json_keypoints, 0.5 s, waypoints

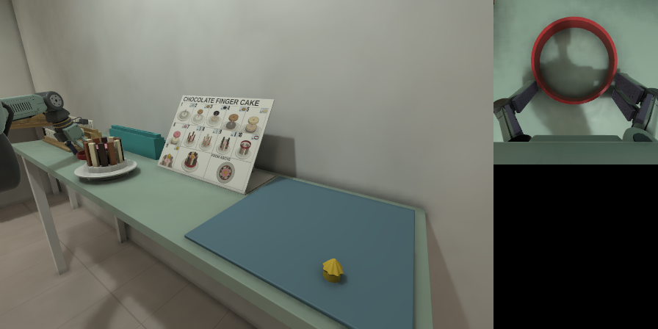R 728 481 11, 37 -2 -93, -6 -100 0, 120. Base. Camera 88 -486 295, 89 33 -32, 35 -94 2
{"arm": {"points": [683.2, 483.8, 121.9, 731.9, 551.2, 10.7, 724.1, 411.5, 10.6]}, "base": [0.0, 0.0, 0.000]}

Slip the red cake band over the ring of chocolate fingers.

{"arm": {"points": [683.5, 482.8, 121.9, 732.0, 546.5, 10.7, 724.7, 414.4, 10.6]}}
